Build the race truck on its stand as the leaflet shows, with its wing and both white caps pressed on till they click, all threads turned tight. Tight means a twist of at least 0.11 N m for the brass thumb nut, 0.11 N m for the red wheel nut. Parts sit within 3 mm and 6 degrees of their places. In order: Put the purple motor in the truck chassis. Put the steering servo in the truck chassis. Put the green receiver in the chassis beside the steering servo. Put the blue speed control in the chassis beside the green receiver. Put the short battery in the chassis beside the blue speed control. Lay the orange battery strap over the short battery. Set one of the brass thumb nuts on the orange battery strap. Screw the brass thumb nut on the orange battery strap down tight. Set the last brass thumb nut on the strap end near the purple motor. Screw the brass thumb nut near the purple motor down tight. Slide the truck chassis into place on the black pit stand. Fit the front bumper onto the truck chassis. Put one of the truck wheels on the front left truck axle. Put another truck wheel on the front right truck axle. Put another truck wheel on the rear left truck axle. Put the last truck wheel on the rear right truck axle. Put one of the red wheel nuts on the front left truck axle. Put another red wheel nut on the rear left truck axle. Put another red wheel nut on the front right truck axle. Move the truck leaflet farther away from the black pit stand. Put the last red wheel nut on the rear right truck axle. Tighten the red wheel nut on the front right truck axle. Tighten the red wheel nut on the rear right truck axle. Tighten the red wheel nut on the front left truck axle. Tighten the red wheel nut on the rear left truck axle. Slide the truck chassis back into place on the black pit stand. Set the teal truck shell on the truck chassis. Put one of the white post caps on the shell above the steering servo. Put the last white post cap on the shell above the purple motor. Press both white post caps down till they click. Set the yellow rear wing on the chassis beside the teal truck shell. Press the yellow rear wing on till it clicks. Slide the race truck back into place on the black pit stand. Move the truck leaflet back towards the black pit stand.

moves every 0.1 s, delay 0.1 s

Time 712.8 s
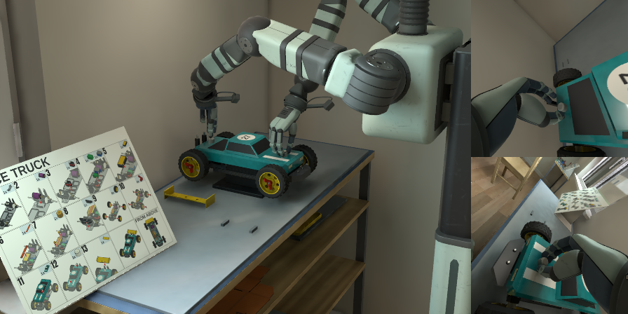C520 R531656696500600499426500433012t513527605i520552605m505551606r492534556e573545734 L481651726499600500500500400027t513481605i520441606m505441605r492466555e513569648

Rt500502499i500499499m500499499r500500499
Rt500503499m500498499r500500498
hold
R501498499r500500498
R501496499
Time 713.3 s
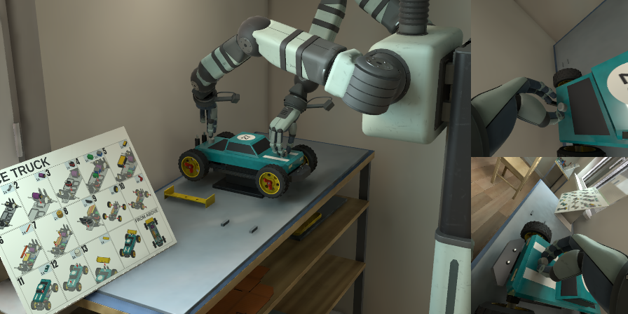C520 R531655696500600499426500433012t513527604i520552605m505551606r492534554e573545734 L481651726499600500500500400027t513481605i520441606m505441605r492466555e513569648

R501496499499501500500
R500496499
hold
hold
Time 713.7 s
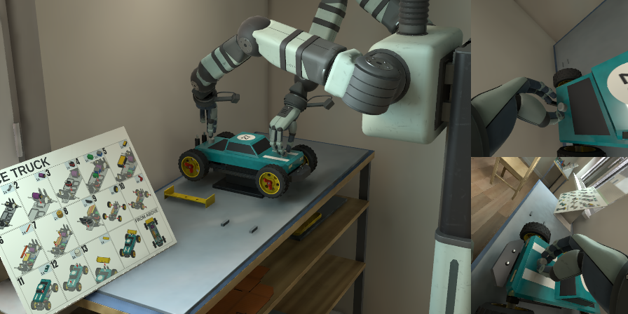C520 R531655696500600498425499434012t513527604i520552605m505551606r492534553e574544734 L481651726499600500500500400027t513481605i520441606m505441605r492466555e513569648

R501498499
hold
Ri500499500
Rt500501500i500500501m500499500
Rt500499500i500501500m500501500
hold
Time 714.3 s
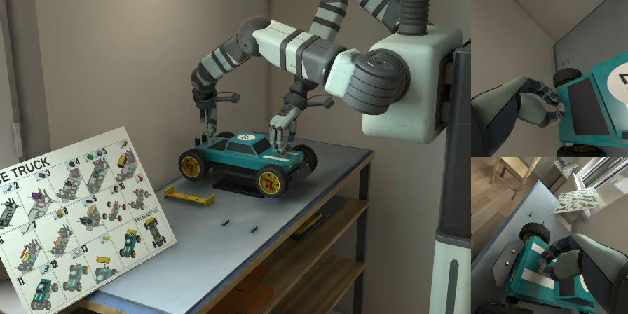C520 R531654696500600498425499434014t513526604i520553605m505552606r492534553e574544734 L481651726499600500500500400027t513481605i520441606m505441605r492466555e513569648

Rt500498500i500502500m500502500
Rt500498500i500502500m500502500
Rt500496500i500504500m500504500
Rt500495500i500506500m500507500r500500501
Rr500500502
Rt500497500i500502500
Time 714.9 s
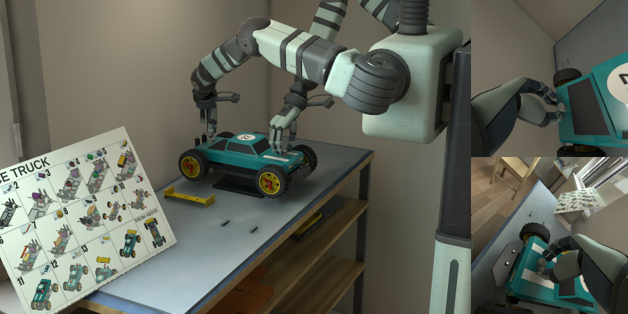C520 R531654696500600498425499434025t513521604i520558605m505558606r492534554e574544734 L481651726499600500500500400027t513481605i520441606m505441605r492466555e513569648

hold
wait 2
R501494499
R501488499
R501483499i500501500
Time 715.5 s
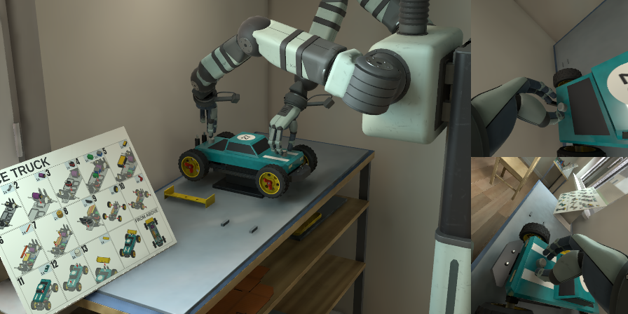C520 R531653696500600499425499434027t513520604i520559605m505560606r492534555e576542733 L481651726499600500500500400027t513481605i520441606m505441605r492466555e513569648

R501482499
R501488499
hold
hold
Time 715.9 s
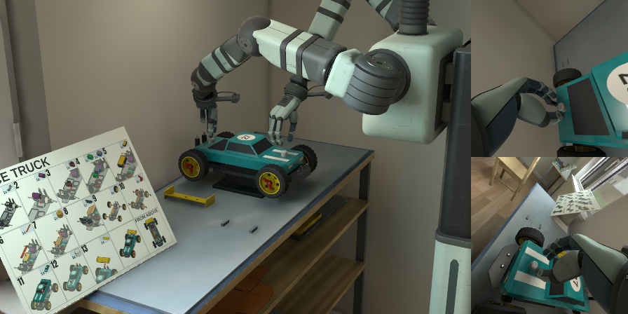C520 R531647696500600499425499434027t513520604i520559605m505560606r492534555e579539732 L481651726499600500500500400027t513481605i520441606m505441605r492466555e513569648

hold
hold
L501489489501498500500
R501499499 L501478479501495500500
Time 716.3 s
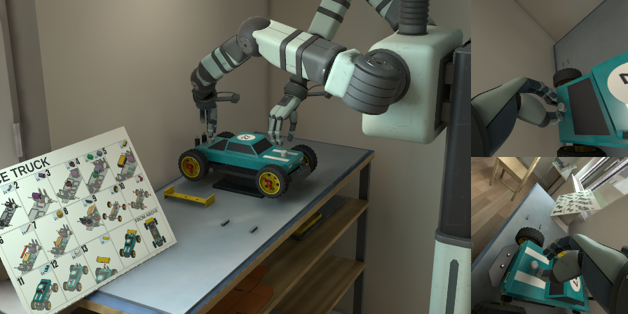C520 R531647696500600498425499434027t513520604i520560605m505560606r492534555e579539732 L481651726499600500500500400027t513481605i520441606m505441605r492466555e513567646

L501468468500493500500
L502465460500491500500
L501466454500489500500
L501471451500487499500
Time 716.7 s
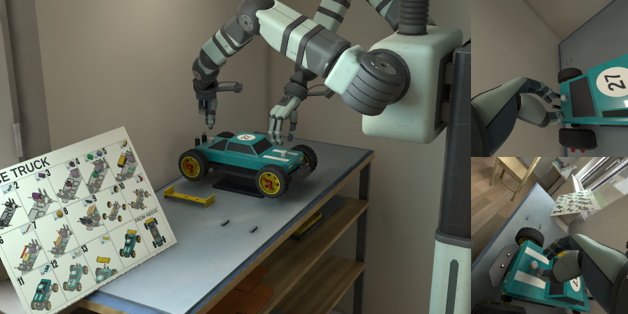C520 R531647696500600499425499434027t513520604i520560605m505560606r492534555e579539732 L481638712498600501511501401027t513481605i520441606m505441605r492466555e514548634

L501479447500484499500
L501486445500482499500
L501492444499481499500e507477463
L501495444499481500500
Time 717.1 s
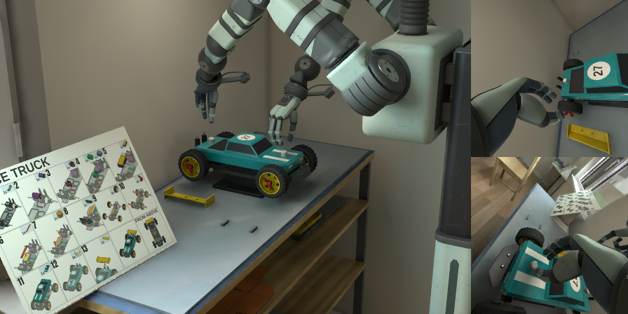C520 R531647696500600498425499434027t513520604i520560605m505560606r492534555e578539732 L481630691499600501534501406027t513481605i520441606m505441605r492466555e518535618

L501498445500480500500
L501501446500480500500
L501504446500481499500
L501506446500482499500
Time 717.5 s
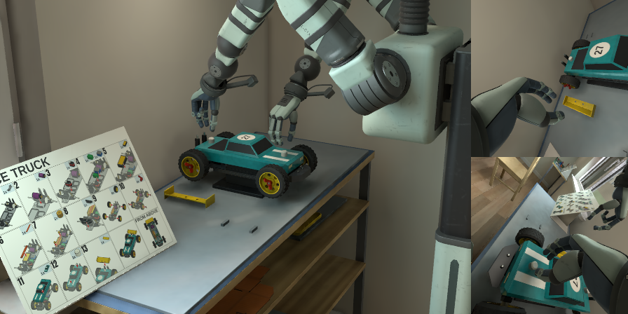C520 R531647696500600499425499434027t513520604i520560605m505560606r492534555e578539732 L482630668499600500559501419027t513481605i520441606m505441605r492466555e522529605

L501509445500484500500
L501511447499488500500
L502511454499491500500
L501510465500494500500
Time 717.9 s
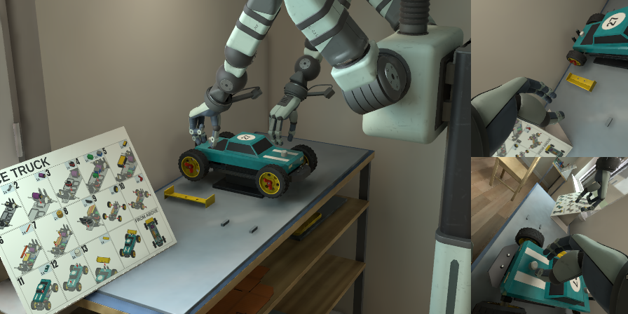C520 R531647696500600499425499434027t513520604i520560605m505560606r492534555e578539733 L482634646500600500574500433027t513481605i520441606m505441605r492466555e524529592

L501506480
hold
L501499500499500500500
hold
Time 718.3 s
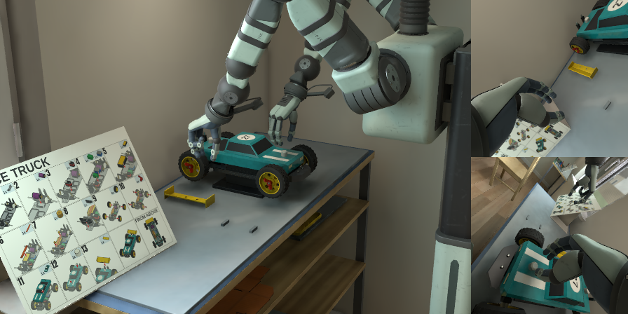C520 R531647696500600499425499434027t513520604i520560605m505560606r492534555e578539732 L482636638500600500577500436027t513481605i520441606m505441605r492466555e523530588

hold
hold
hold
L502499500
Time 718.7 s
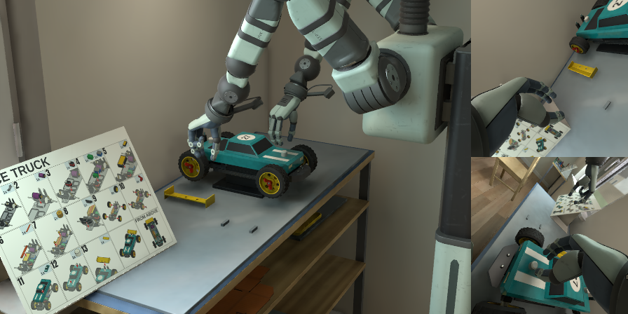C520 R531647696500600499425499434027t513520604i520560605m505560606r492534555e578539732 L482636638500600500577500436027t513481605i520441606m505441605r492466555e523530588

L502499501
hold
hold
hold
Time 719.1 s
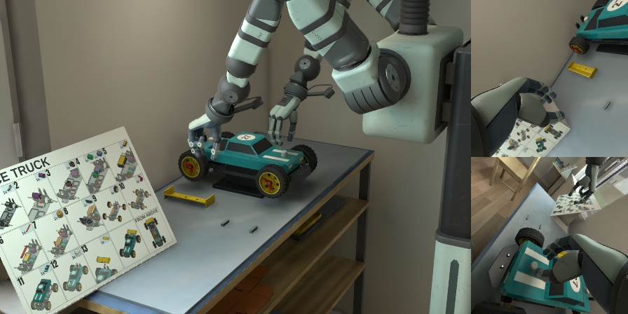C520 R531647696500600499425499434027t513520604i520560605m505560606r492534555e578539732 L482636639500600500577500436027t513481605i520441606m505441605r492466555e524530588

B500502500
B500508500
B500518500
B500528500
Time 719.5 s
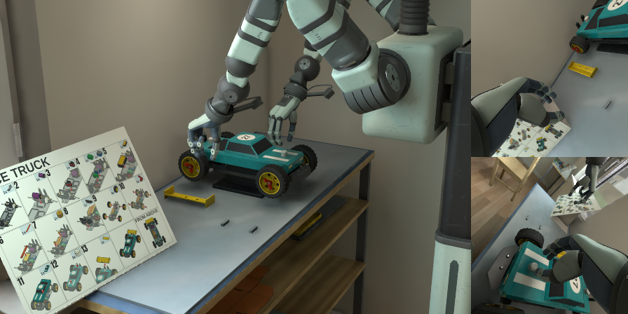C520 R530647695500600498425499434027t513520604i520560605m505560606r492534555e578539731 L482636638500600499577500436027t513481605i520441606m505441605r492466555e523530587

B500536500
B500544501
B500551501
B500557500
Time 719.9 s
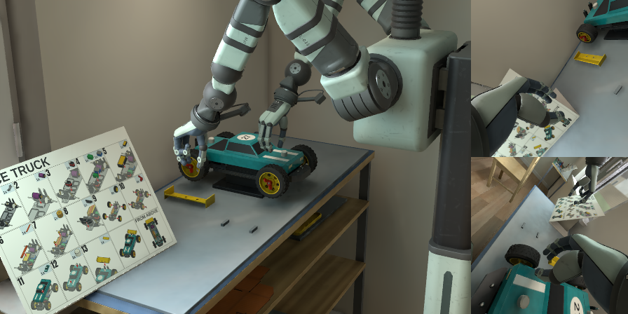C520 R521647678500600499425499434027t513520604i520560605m505560606r492534555e568539714 L472636621500600500577500436027t513481605i520441606m505441605r492466555e513530570

B500561500
B500562501
B500563501
B500564500
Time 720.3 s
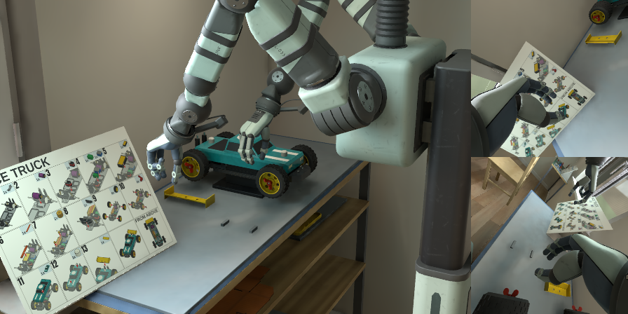C520 R508647655500600499425499434027t513520604i520560605m505560606r492534555e555539692 L459636598500600500577500436027t513481605i520441606m505441605r492466555e501530547

B500563500
B500560500
B500554501
B500548501
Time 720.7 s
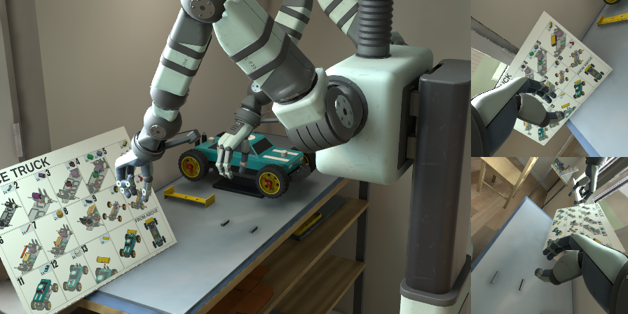C520 R497647635500600499425500434027t513520604i520560605m505560606r492534555e546539675 L448636578500600500577500436027t513481605i520441606m505441605r492466555e491530530

B500541500
B500533500
B500524500
B500515500
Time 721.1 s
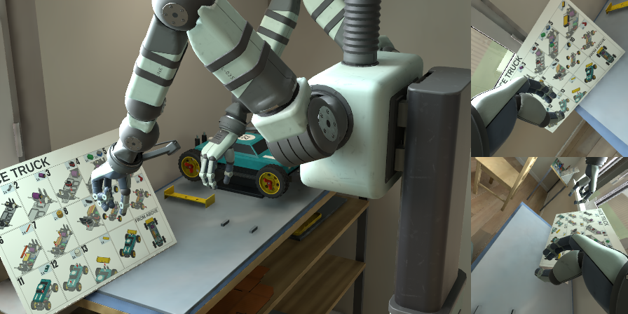C520 R488647620500600499425499433027t513520604i520560605m505560606r492534555e536539657 L440636563500600500577500436027t513481605i520441606m505441605r492466555e482530513

hold
hold
hold
hold
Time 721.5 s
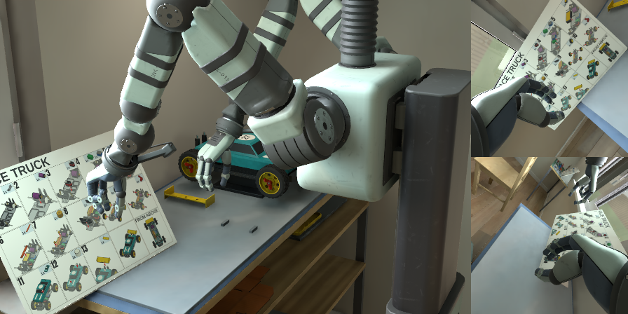C520 R488647620500600498425499434027t513520604i520560605m505560606r492534555e535539656 L440636562500600500577500436027t513481605i520441606m505441605r492466555e481530512

hold
R500500500500501500500i500501500m500499499
R500502510499505500500
R500504523498509500500t500506499i499498500m500496499
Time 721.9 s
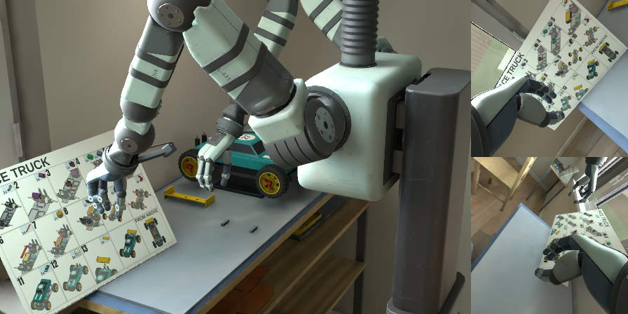C520 R487648621500600498424499436027t513520604i520560605m505559605r492534555e536539657 L439636561500600500577500436027t513481605i520441606m505441605r492466555e481530511

R499506533497514500500t500501500i500500501m500499500
R499507539496517500500t500502500
R499506537495519499500t500498500i500499500
R498504533496519499500t500499500
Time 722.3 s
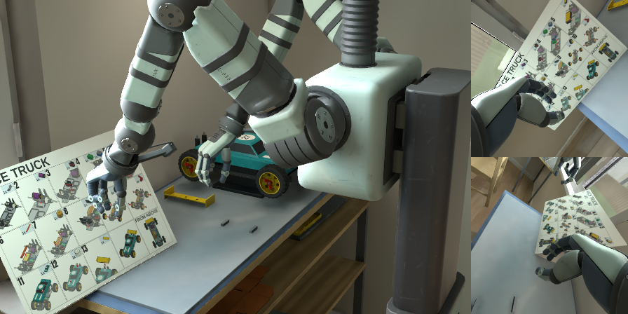C520 R486650636500600492411497455024t513522604i520560606m505557605r492534555e540543665 L439636562500600500577500436027t513481605i520441606m505441605r492466555e481530511

R498504528496519500500
R499504526496519500500i500499500
R499504525496519500500
R499504525496519499500
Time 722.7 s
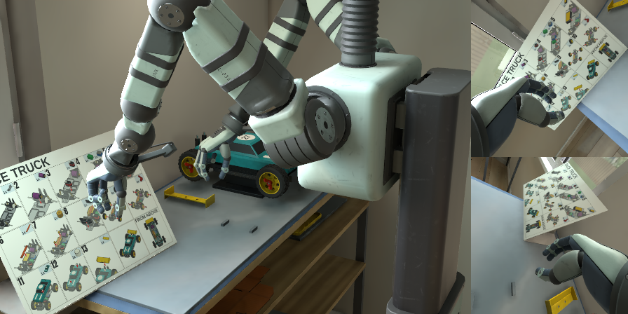C520 R485652647498599487402495481024t512521604i520558605m505558605r492534555e544545670 L439636562500600500577500436027t513481605i520441606m505441605r492466555e481530511

R500504524496518499500
R500504523496519500500
R499505523496519500500
R499506523496519500500
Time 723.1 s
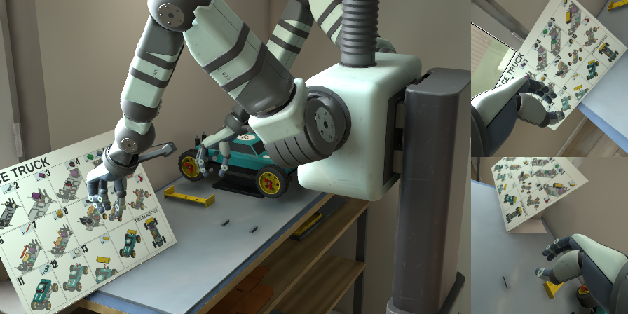C520 R484654657495598482400496508024t512521604i520558605m505558605r492534555e546548674 L439636562500600500577500436027t513481605i520441606m505441605r492466555e481530511

R499509525496519499500
R499513528497519499500
R498519534497518500500
R498524538496516500500
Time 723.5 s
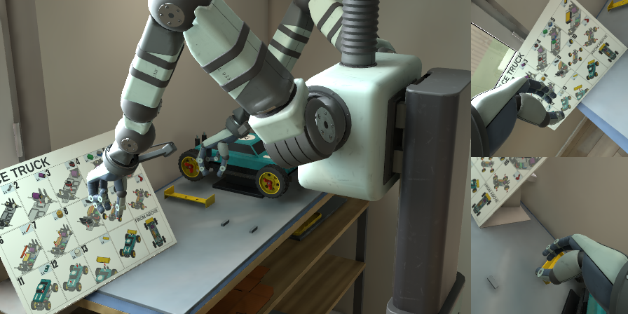C520 R483660669490597478406498535024t512521604i520558605m505558605r492534555e546553677 L439636562500600500577500436027t513481605i520441606m505441605r492466555e481530511

R499524535497513500500
R500520528498509500500
R500511516500505500500
hold
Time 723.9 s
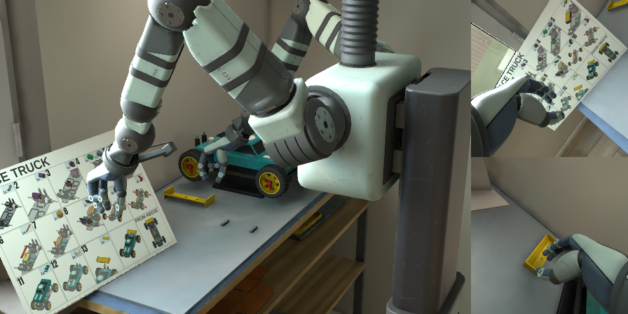C520 R482668680487596476412500548024t512521604i520558605m505558605r492534555e545561680 L439636562500600500577500436027t513481605i520441606m505441605r492466555e481530511

hold
hold
hold
hold
hold
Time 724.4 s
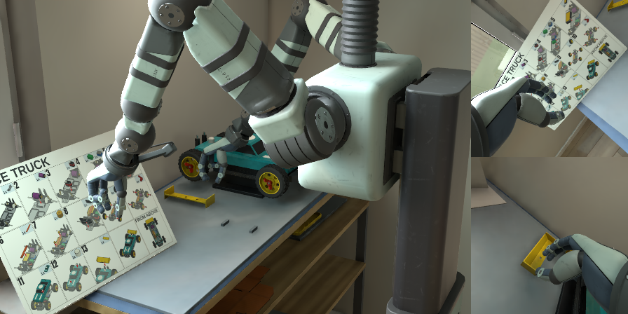C520 R482668680487596477412500548024t512521604i520558605m505558605r492534555e545561680 L439636562500600500577500436027t513481605i520441606m505441605r492466555e481530511

R500499501
hold
hold
hold
R501511498
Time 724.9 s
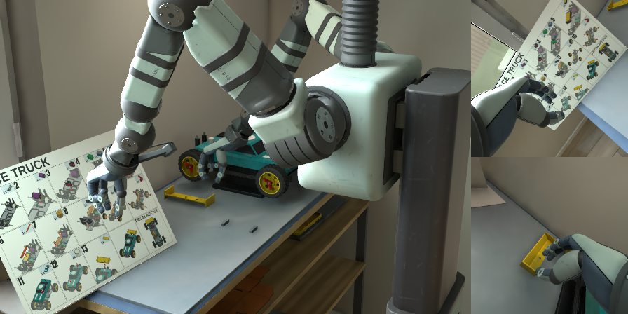C520 R481668681487596477412500548024t512521604i520558605m505558605r492534555e545561680 L439636562500600500577500436027t513481605i520441606m505441605r492466555e481530511

R501523497
R500526496
R499521496
R499517496
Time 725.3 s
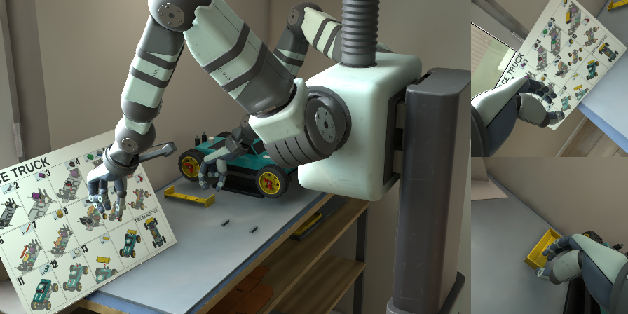C520 R481676680487596477412500548024t512521604i520558605m505558605r492534555e541568681 L439636562500600500577500436027t513481605i520441606m505441605r492466555e481530511

R499515496
R500509497
hold
hold
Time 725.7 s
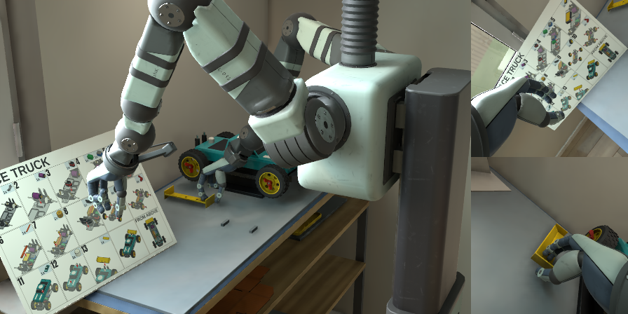C520 R481682679487596477412500548024t512521604i520558605m505558605r492534555e539572681 L439636562500600500577500436027t513481605i520441606m505441605r492466555e481530511

hold
Rt500502500i500496500m500497500
Rt500504500i500495500m500496500
Ri500495500m500496500
Rt500503500i500495500m500496500
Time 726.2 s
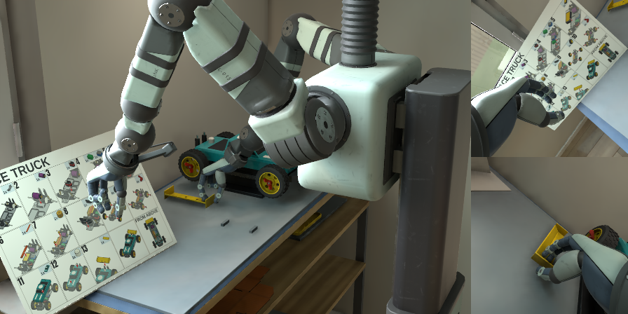C520 R481682679487596477412500548017t513524604i520553605m505554605r492534555e539572681 L439636562500600500577500436027t513481605i520441606m505441605r492466555e481530511

Rt500503500i500495500m500496500
Rt500503500i500494500m500496500
Rt500503500i500494500m500495500
Rt500503500i500494499m500495500
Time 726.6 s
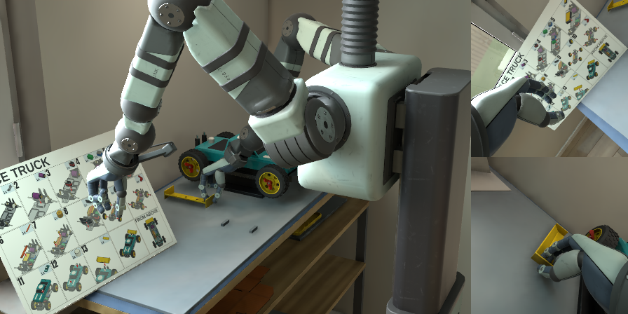C520 R481682679487596477412500548008t513528604i520547606m505549605r492534555e539572681 L439636562500600500577500436027t513481605i520441606m505441605r492466555e481530511

Rt500503500i500495499m500495500
Rt500504500m500495500
Rt500504500i500498500m500496500
Rt500504499i499498499m500498499
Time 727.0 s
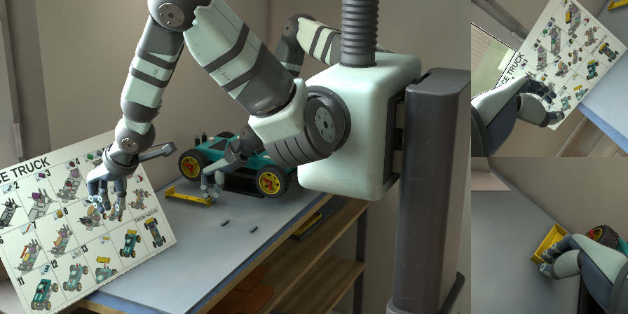C520 R481682679487596477412500548001t513530604i520543605m505544605r492534555e539572681 L439636562500600500577500436027t513481605i520441606m505441605r492466555e481530511

Rt501514494i498493497m499495496r500500499
Rt503523489i496489494m499490493r500500497
R500498499t503524488i496488494m499489493
R500495499i497487494r500500498
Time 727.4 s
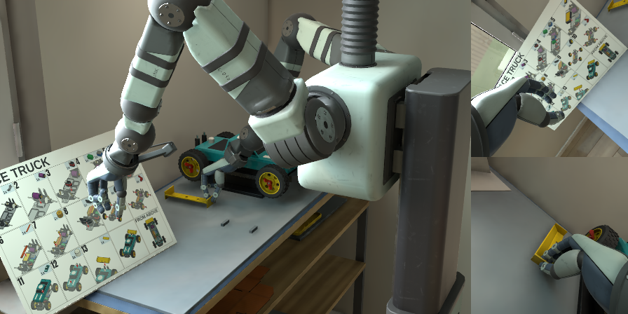C520 R481682679487596477412500548000t512533603i518542605m505543604r492534553e539572681 L439636562500600500577500436027t513481605i520441606m505441605r492466555e481530511

R501488499m500489494r500500498
R501480500r500500498
R501475500t504524488r500500498
R501473500
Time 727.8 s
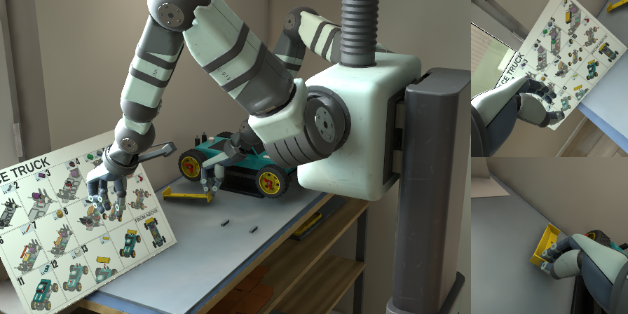C520 R480675679487596477412500548000t512533603i521541605m505543605r492534550e541566680 L439636562500600500577500436027t513481605i520441606m505441605r492466555e481530511

R501479499m499488493r500501498
R501489499
hold
R501499500r500501498
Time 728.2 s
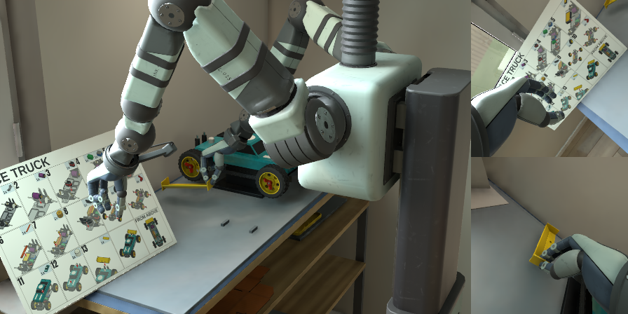C520 R481669678487596477412500548000t513533603i522541605m507543605r492535548e543562680 L439636562500600500577500436027t513481605i520441606m505441605r492466555e481530511

hold
Rt502512496i497494498m498494497r500500499
Rt499500500i500499500m499500500r500499501
Rt500499500i500500499m500501500
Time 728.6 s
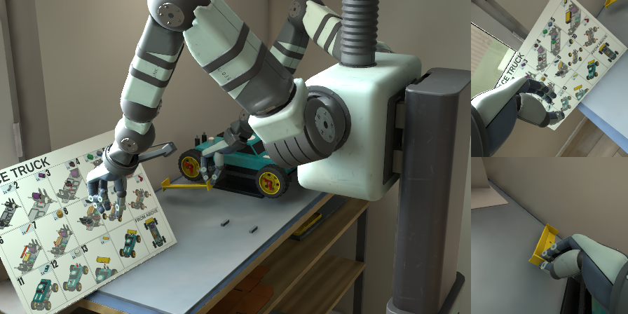C520 R481669679487596477412500548000t513532604i522542605m506544605r492535547e543561680 L439636562500600500577500436027t513481605i520441606m505441605r492466555e481530511

Ri500501499
Rt500500499m501500499
Rt500499500i500501500m500500499
Rt500495500i500505500m500505499r500500501
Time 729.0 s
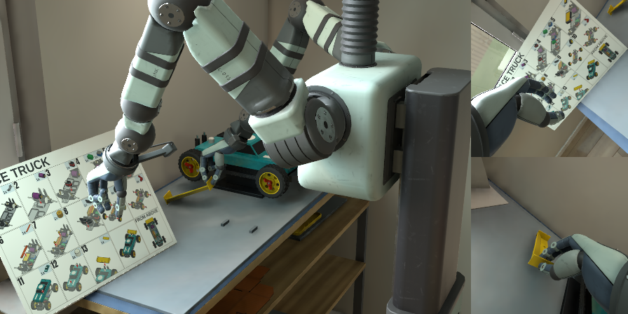C520 R481669679487596477412500548001t513531603i522543605m507545605r492535548e543561680 L439636562500600500577500436027t513481605i520441606m505441605r492466555e481530511

Rt500490500i500512500m500511499r500499504
Rt500488500i500514500m499513500r500499505
Rt500493501i499509501m499508501r500499505
Rt500498501i498504501
